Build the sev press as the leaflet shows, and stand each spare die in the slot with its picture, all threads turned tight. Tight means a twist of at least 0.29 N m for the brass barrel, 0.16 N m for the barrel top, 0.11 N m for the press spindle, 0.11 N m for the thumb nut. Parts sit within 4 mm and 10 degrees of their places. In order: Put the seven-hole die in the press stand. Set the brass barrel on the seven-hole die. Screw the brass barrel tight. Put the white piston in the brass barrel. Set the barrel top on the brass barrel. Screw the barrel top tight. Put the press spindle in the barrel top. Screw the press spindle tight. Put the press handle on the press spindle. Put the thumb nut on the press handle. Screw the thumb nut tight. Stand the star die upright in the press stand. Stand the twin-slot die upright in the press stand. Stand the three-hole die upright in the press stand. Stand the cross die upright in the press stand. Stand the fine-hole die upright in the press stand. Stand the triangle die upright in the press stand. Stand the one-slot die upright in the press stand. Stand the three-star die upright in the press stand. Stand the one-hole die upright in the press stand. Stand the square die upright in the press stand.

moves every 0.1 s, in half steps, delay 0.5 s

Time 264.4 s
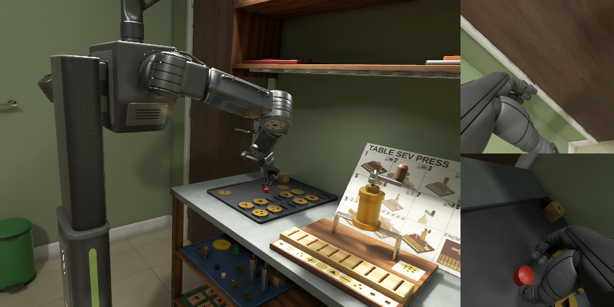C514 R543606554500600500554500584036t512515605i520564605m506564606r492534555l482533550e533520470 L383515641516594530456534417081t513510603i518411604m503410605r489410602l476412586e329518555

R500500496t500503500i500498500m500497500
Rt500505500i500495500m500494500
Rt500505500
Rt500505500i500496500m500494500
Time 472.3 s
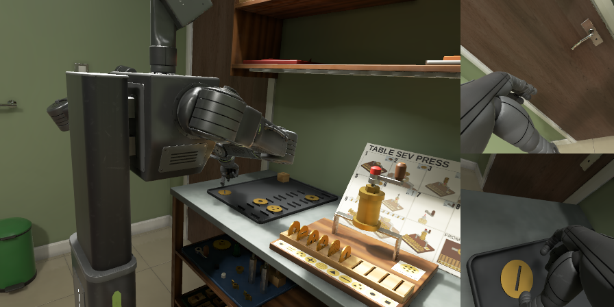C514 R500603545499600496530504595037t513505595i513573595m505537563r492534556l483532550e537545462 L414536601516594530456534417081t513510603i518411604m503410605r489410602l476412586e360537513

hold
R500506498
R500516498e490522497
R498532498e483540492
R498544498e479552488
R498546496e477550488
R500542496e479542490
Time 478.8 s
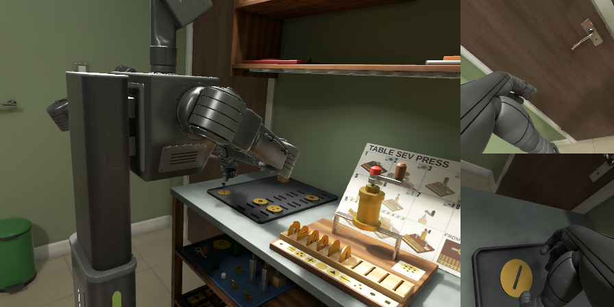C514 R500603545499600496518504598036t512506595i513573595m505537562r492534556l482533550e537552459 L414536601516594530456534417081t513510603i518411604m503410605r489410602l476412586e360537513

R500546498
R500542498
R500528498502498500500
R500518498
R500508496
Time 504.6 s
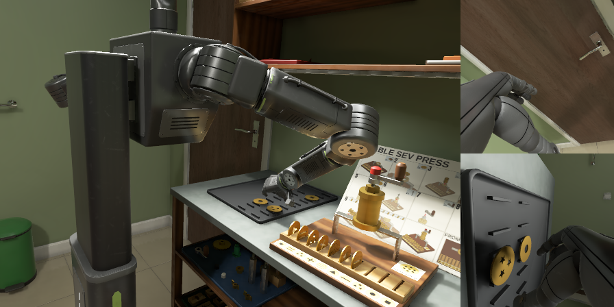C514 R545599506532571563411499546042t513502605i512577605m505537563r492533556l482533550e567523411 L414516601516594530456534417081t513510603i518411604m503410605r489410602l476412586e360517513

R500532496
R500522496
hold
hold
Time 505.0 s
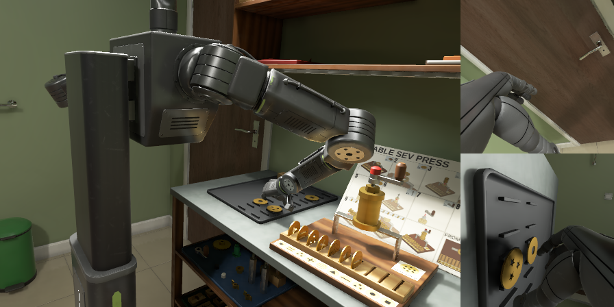C514 R545604506532571563411499546042t513502605i512577605m505537563r492533556l482533550e566526412 L414516601516594530456534417081t513510603i518411604m503410605r489410602l476412586e360517513

hold
hold
hold
R500500498
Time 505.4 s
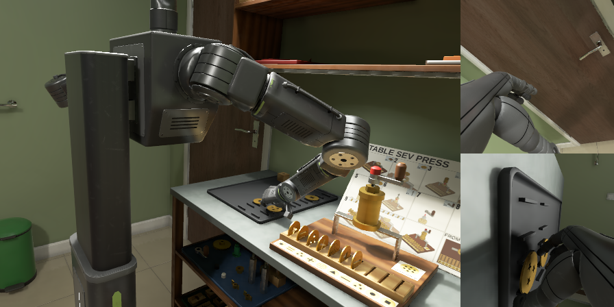C514 R545610506532571563411499546042t513502605i512577605m505537563r492533556l482533550e564530413 L414516601516594530456534417081t513510603i518411604m503410605r489410602l476412586e360517513

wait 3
Rt500502500i500497500
R500500496t500504500i500494500
hold
Rt500503500i500494500
Rt500503500i500495500
Rt500499500i500499500
Rt500503500i500496500m500500499r500500499l500500499
Rt501505500i501495500m500500497r500500498l500500498
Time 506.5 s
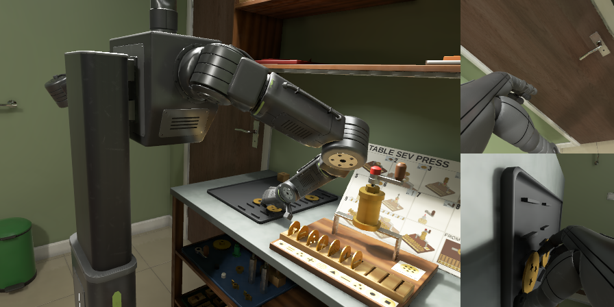C514 R545610506532571563411499546039t513504605i512574605m505537563r492533556l482533550e564530414 L414516601516594530456534417081t513510603i518411604m503410605r489410602l476412586e360517513

Rr500500497
Rt500506500i500494500m500500497l500500498
Ri500494500m500500497r500500498l500500498
Rr500500498l500500498
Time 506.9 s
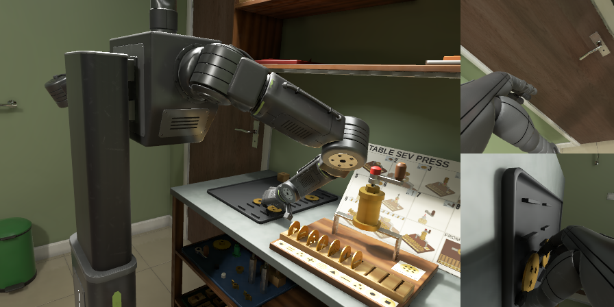C514 R545610506532571563411499546035t512505605i512570605m505537563r492533556l482533550e564530413 L414516601516594530456534417081t513510603i518411604m503410605r489410602l476412586e360517513

Rm500500498
hold
hold
R498496496t501510499i501491499m500500499r500501499l500501499
R498492496t501512500i501489499m500500498r500501498l500501498
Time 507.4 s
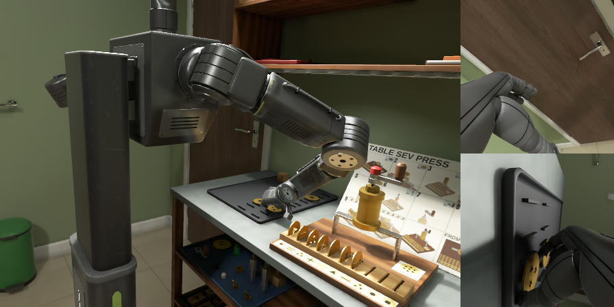C514 R545610506532571563411499546034t513506605i512569605m505537558r492533552l482533547e564530413 L414516601516594530456534417081t513510603i518411604m503410605r489410602l476412586e360517513

R498482498t500513499i501488498m500500498
R500472498m500500498r500500498l500501498
R500470498i501488499m500501498r500501498
R500474498l500501498
R500482498
hold
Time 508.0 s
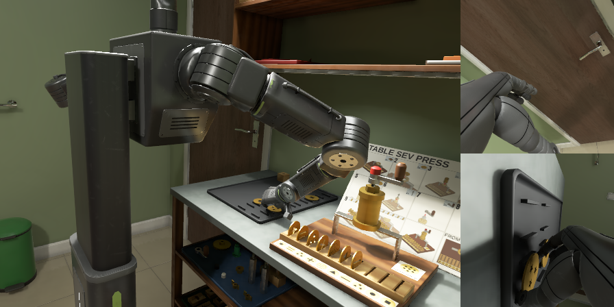C514 R545610506532571563411499546033t513507605i513568605m506537555r492534550l482534545e564530413 L414516601516594530456534417081t513510603i518411604m503410605r489410602l476412586e360517513

Rt501512499r499501499
hold
hold
hold
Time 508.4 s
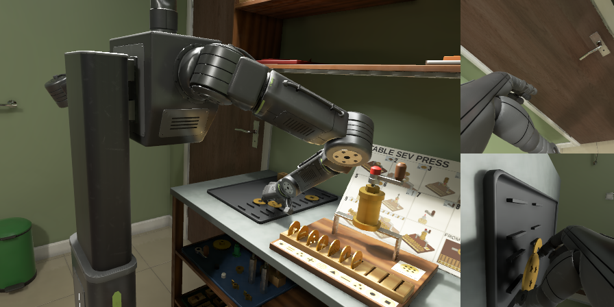C514 R545605506532571563411499546033t512507605i512569605m506538553r492535548l482535543e565528412 L414516601516594530456534417081t513510603i518411604m503410605r489410602l476412586e360517513

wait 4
Re497508492
Re497510492
Re497510492
Re497510492
Re497512490
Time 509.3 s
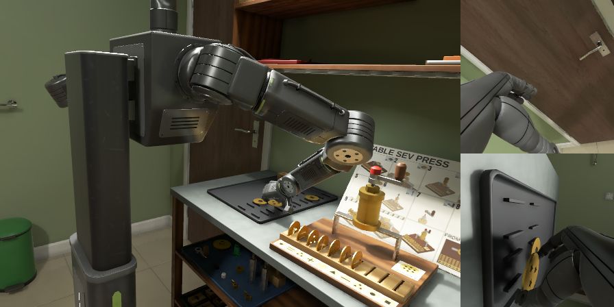C514 R545605506532571563411499546033t513507604i512568605m506538553r491536547l482535543e565527412 L414516601516594530456534417081t513510603i518411604m503410605r489410602l476412586e360517513

Re495512490
Re495514488
Re495518486
Re492522483
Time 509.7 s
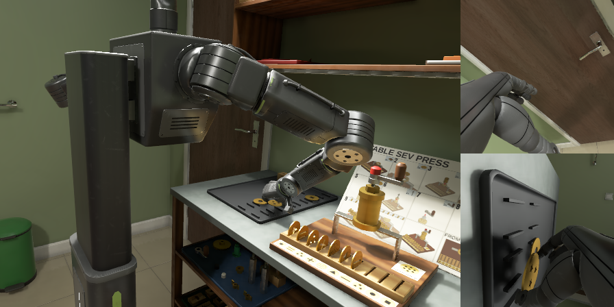C514 R545605506532571563411499546033t513507604i512568605m506538553r491536547l482535543e565527412 L414516601516594530456534417081t513510603i518411604m503410605r489410602l476412586e360517513

Re488532475
R498498496e480548462
R499494488498504502500e481548454
R492488475495508507500e480552438
R479474450488516517500
R481460427480530522500
R487448405472548527500
R491440386467560531500
R498436374463566538500
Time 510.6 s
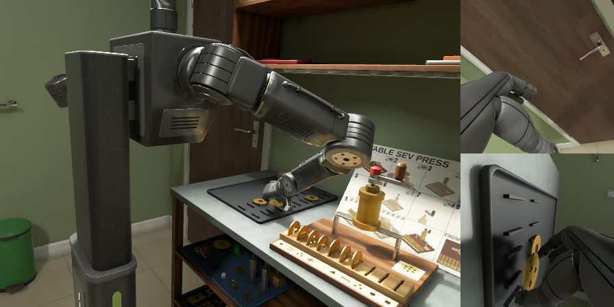C514 R546605506535570562413500549033t513507604i512568605m506538553r491536547l482535543e564529410 L414516601516594530456534417081t513510603i518411604m503410605r489410602l476412586e360517513

R505438369464568542500
R519446368468568545500
R533454366475568549500
R547460365479568554500
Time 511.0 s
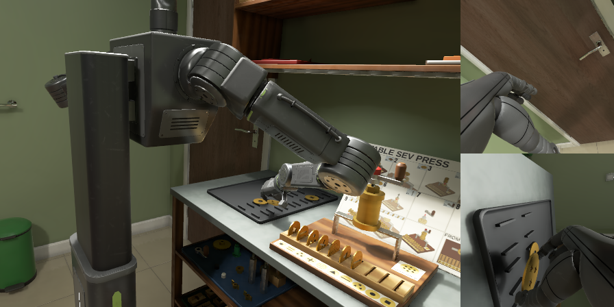C514 R542600496534580549420496561033t513507604i512568605m506538553r491536547l482535542e559539393 L414515600516594530456534417081t513510603i518411604m503410605r489410602l476412586e360517513

R557466364483568556500
R565468365489568557500
R567470363496568559500
R569470363502568558500
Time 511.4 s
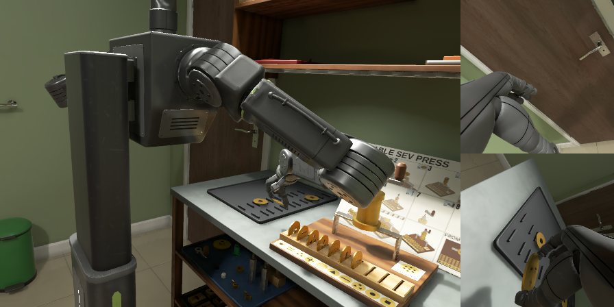C514 R543590474527594519450496586033t513507604i512568605m506538553r491536547l482535542e555534374 L414516600516594530456534417081t513510603i518411604m503410605r489410602l476412586e361517513

R573472362505570556500
R580480370511570555500
R591490379517570553500
R604504395523570550500
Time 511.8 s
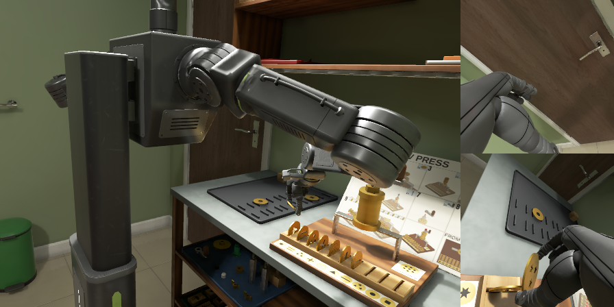C514 R551584451500600503488497599033t513507604i512568605m506538553r491536547l482535542e552518356 L414515600516594530456534417081t513510603i518411604m503410605r489410602l476412586e360517513

R616516410529568547500e493524495
R612532429528562541500e515542513
R601548444526554536500t499512499
R586568457523546530500e538564535 Le500504502
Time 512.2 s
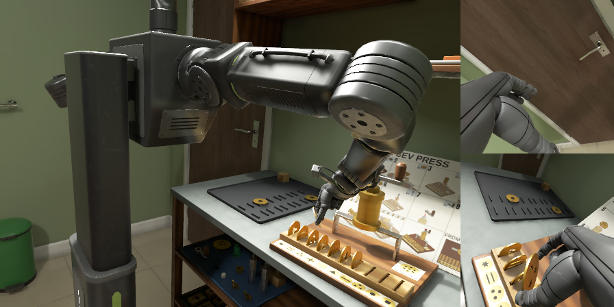C514 R561580428470595511527498596033t513507604i512568605m506538553r491536547l482535542e544499345 L414515600516594530456534417081t513510603i518411604m503410605r489410602l476412586e360517513

R573580467521538526500e544566544
R558574476e549552550
R539578486e551544553
R527578489t502512500e551538553
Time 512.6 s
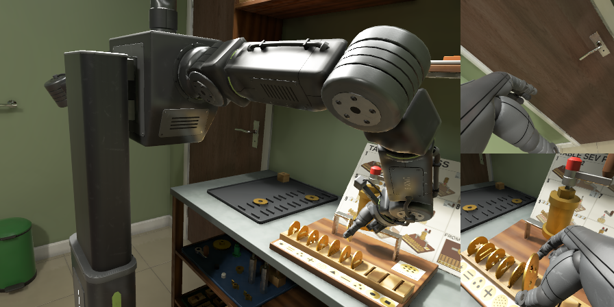C514 R577581414455582535560498580033t513507604i512568605m506538553r491536547l482535542e541498343 L414515600516594530456534417081t513510603i518411604m503410605r489410602l476412586e360517513

Re551538551
Re551538551
Re551538551
Re551538551
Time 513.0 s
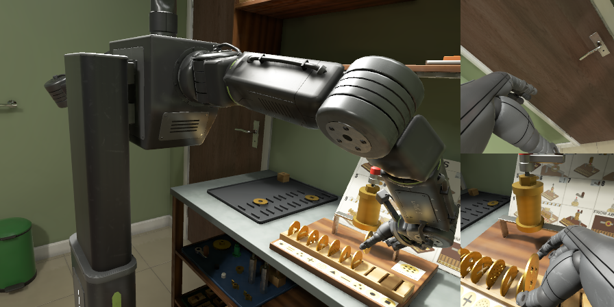C514 R585585409454576547573501569033t511507604i512568605m506538553r491536547l482535542e541506343 L414515600516594530456534417081t513510603i518411604m503410605r489410602l476412586e360517514

Re551538551
R500500500500500500500
hold
hold
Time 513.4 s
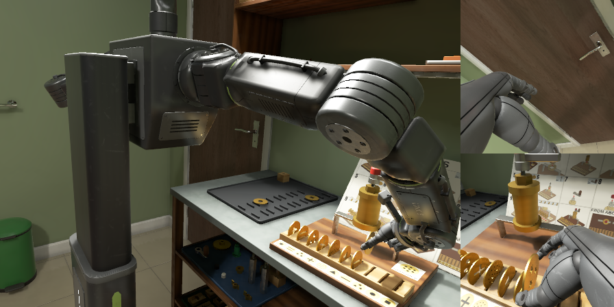C514 R586585409454576547573502568033t512507605i512568605m506538553r491536547l482535542e541506343 L414515600516594530456534417081t513510603i518411604m503410605r489410602l476412586e360517514

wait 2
R498498498
L498502500
Re493510495 L498508500e500508500
R500498500e489516491 L498514500e500514500
Re485524489 L500520498e500522500
Re481530488 L500524498e500526500
Re479534486 L500528498e500530500
Re476538484 L498534500e500536500
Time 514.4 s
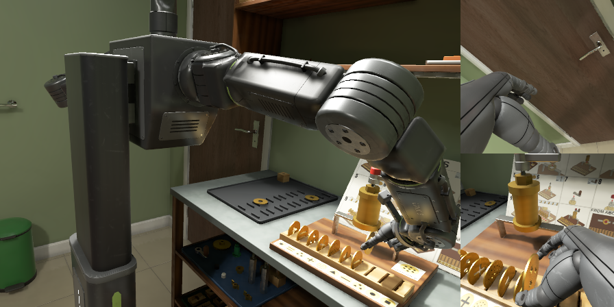C514 R586585409454576547573502568033t512507605i512568605m506538553r491536547l482535542e541506343 L414515600516594530456534417081t513510603i518411604m503410605r489410602l476412586e360517514

R498498500e476542484 L498540500e500540500
Re476546484 L498544500e500546502
Re476548484 L500548500e500548500
Re477550486 L500550500e500550500
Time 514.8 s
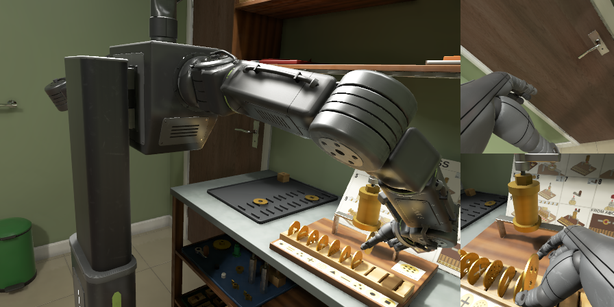C514 R586585409454576547573502568033t512507605i512568605m506538553r491536547l482535542e539509341 L414519600516594530456534417081t513510603i518411604m503410605r489410602l476412586e360520513

Re479548488 L500552500e500550498
Re483546490 L498556500e500550496
Re485544491 L498558498e500550496
Re485546491 L498556498e500550496
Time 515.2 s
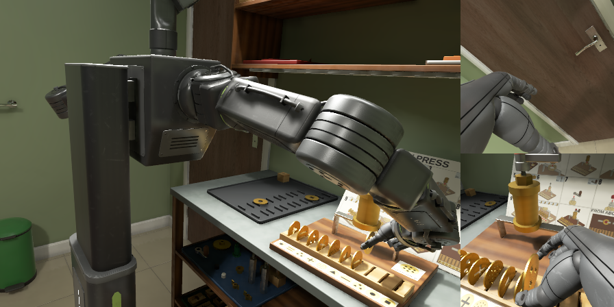C514 R586585409454576547573502568033t512507605i512568605m506538553r491536547l482535542e535516339 L414526600516594530456534417081t513510603i518411604m503410605r489410602l476412586e360527513

Rt502513499e487546493 L500552498e500550498
Re487546493 L500548500e500548500
Re489544493 L500548500e500548500
Re489546495 L500548500e500548502
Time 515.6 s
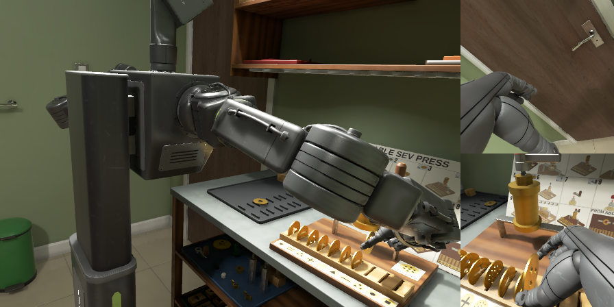C514 R586585409455576547573502568033t512507605i512568605m506538553r491536547l482535542e531524337 L414535600516594530456534417081t513510603i518411604m503410605r489410602l476412586e360535513

Re489548495 L498548500e500550502
Re491550495 L498548500e500552502
Re492552497 L498546500e500552504
R500500500e494554497 L500542500e501552506
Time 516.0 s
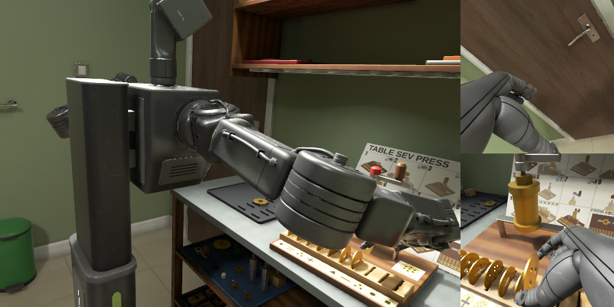C514 R586585409455576547573502568033t513507605i512568605m506538553r491536547l482535542e529532335 L414544600516594530456534417081t513510603i518411604m503410605r489410602l476412586e360543513

Re496548498 L500538500e500546504
Re498540498 L500534500e500540502
L500528500e500530500
Re498522500 L500524500e500524500
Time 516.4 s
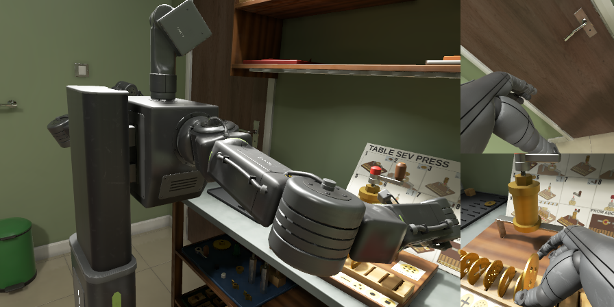C514 R586585409455576547573502568033t513507605i512568605m506538553r491536547l482535542e527539334 L414552600516594530456534417081t513510603i518411604m503410605r489410602l476412586e360552513

L500518500e500518500
R498502500 L500512500e500512500
Rt500512499
hold
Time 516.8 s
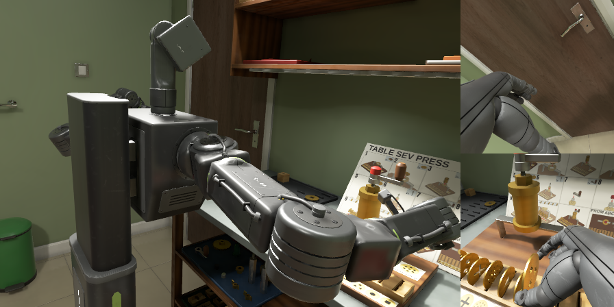C514 R586585409454576547573502568033t513507605i512568605m506538553r491536547l482535542e526548334 L414558600516594530456534417081t513510603i518411604m503410605r489410602l476412586e360560514

hold
R504512500502502502500
R510524497504502502500
R514536497506504501500
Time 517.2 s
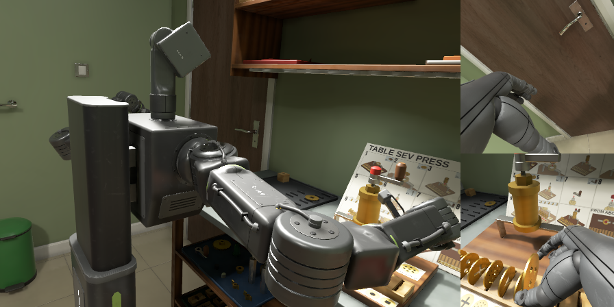C514 R586585409454576547573502568033t513507605i512568605m506538553r491536547l482535542e526551334 L414561600516594530456534417081t513510603i518411604m503410605r489410602l476412586e360563514

R516544496506504503500
R514542499506504503500
R512536499504504502500
R506522499
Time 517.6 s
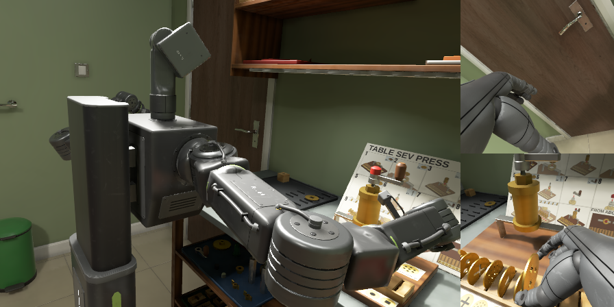C514 R586586409454575548574502568033t513507605i512568605m506538553r491536547l482535542e526551334 L414561600516594530456534417081t513510603i518411604m503410605r489410602l476412586e360563514

R504512500502502500500
R500504500
hold
hold
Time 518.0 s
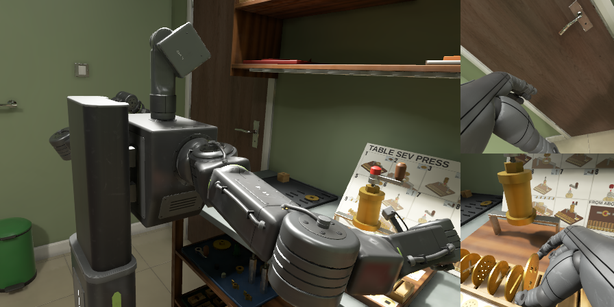C514 R588593409454572551575501566033t513507605i512568605m506538553r491536547l482535542e528551335 L414561600516594530456534417081t513510603i518411604m503410605r489410602l476412586e360563514

hold
hold
hold
R498500502
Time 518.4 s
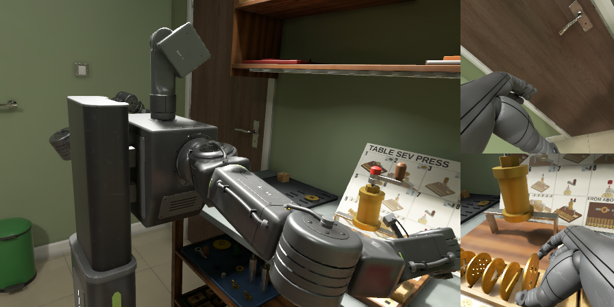C514 R589595409454572553575500566033t513507605i512568605m506538553r491536547l482535542e529552335 L414561600516594530456534417081t513510603i518411604m503410605r489410602l476412586e360563514

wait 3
R500498500
hold
hold
R500502498
R500508498
R500512498
R500516498
R500520498
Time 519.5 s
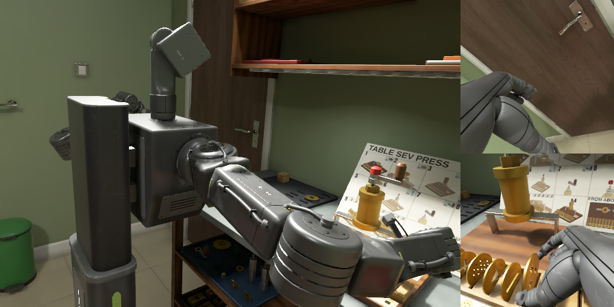C514 R589595410454572553575500566033t513507605i512568605m506538553r491536547l482535542e529552335 L414561600516594530456534417081t513510603i518411604m503410605r489410602l476412586e360563514

R498524500
R498522500
R498520500
hold
